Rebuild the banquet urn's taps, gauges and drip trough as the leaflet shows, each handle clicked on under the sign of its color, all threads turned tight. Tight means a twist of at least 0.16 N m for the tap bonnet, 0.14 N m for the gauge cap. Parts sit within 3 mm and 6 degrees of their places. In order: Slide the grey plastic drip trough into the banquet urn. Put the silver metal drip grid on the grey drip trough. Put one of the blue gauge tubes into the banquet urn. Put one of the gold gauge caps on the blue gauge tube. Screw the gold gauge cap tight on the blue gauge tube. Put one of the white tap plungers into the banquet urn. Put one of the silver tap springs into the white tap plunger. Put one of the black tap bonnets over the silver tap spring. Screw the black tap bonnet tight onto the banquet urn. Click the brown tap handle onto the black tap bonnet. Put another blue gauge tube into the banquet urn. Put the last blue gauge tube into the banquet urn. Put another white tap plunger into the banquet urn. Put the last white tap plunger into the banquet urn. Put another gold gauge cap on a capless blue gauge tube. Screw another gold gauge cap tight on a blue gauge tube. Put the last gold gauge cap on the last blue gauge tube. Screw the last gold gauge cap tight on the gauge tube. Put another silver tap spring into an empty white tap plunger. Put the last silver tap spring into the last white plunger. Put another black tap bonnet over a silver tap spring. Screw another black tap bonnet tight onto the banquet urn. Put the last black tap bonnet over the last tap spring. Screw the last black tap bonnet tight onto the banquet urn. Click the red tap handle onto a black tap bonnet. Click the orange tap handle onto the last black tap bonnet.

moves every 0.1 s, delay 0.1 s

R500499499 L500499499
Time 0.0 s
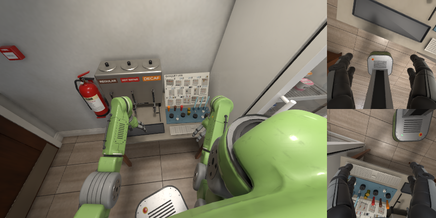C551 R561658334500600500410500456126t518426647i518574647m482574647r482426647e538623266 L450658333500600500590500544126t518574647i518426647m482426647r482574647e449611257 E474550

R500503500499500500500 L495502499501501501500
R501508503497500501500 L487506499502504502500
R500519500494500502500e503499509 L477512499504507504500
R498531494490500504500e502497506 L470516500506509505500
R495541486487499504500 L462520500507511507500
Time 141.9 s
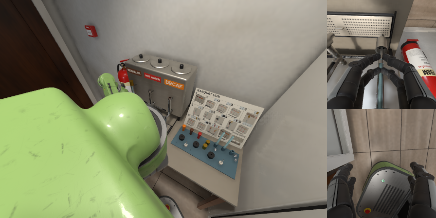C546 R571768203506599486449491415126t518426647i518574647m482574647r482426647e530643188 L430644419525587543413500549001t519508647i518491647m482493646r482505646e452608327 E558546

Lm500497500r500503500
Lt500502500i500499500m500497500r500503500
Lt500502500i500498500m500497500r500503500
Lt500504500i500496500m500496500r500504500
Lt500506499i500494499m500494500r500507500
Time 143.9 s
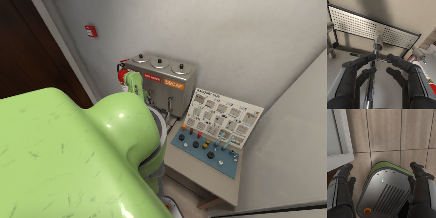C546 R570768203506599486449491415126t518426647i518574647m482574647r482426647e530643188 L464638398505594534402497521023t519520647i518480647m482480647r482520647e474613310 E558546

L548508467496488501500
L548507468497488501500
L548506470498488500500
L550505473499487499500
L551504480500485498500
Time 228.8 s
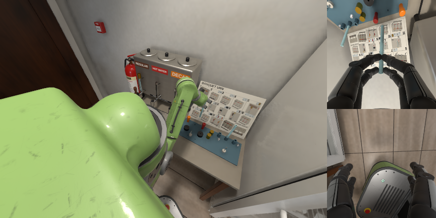C546 R570765203506599486449491415126t518426647i518574647m482574647r482426647e530639189 L553611375555569546436500577000t518506646i518493646m482487647r482511647e492620294 E558546

L456478520501493500500
L456478521502493500500
L456477521502493500500e492490515
L456478521501493500500e492491520
L456477522501493500500e491491522
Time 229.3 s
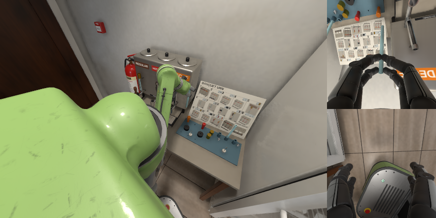C546 R570765203506599486449491415126t518426647i518574647m482574647r482426647e530639189 L530600386550568554428498569000t518506646i518493646m482487647r482511647e488614300 E558546

L457478523502493500500
L459478525502493500500
L460477526501494500500
L462476528501494499500
L463476531501493499500
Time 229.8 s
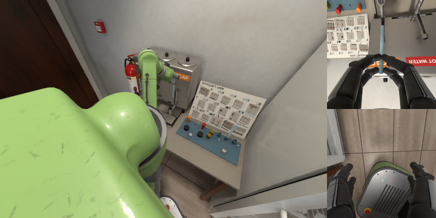C546 R570765203506599486449491415126t518426647i518574647m482574647r482426647e530639189 L508589399544567560420498561000t518506646i518493646m482487647r482511647e482607311 E558546

L465478533500494500500
L467478534500494500500
L468480534499494500500
L470483533498495500500
L474489528498497501500
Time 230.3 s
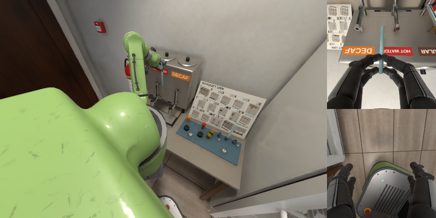C546 R570765203506599486449491415126t518426647i518574647m482574647r482426647e530639189 L490578417539568562415500553000t518506646i518493646m482487647r482511647e474594325 E558546

L479494522498498501500
L485497515
L490499510499499500500
L495500504
hold
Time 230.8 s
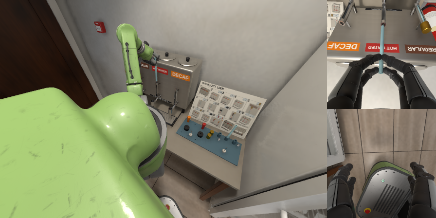C546 R570765203506599486449491415126t518426647i518574647m482574647r482426647e530639188 L481576426537571560414502551000t518506646i518493646m482487647r482511647e470585333 E558546

L500499499
hold
hold
L501503499
L501507499
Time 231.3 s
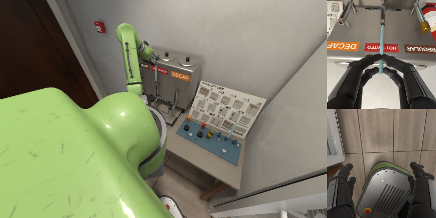C546 R570765203506599486449491415126t518426647i518574647m482574647r482426647e530639189 L481577427537571561414501551000t518506646i518493646m482487647r482511647e469585333 E558546

L501508499
L500506499
L500505499
L500504499
L500502498
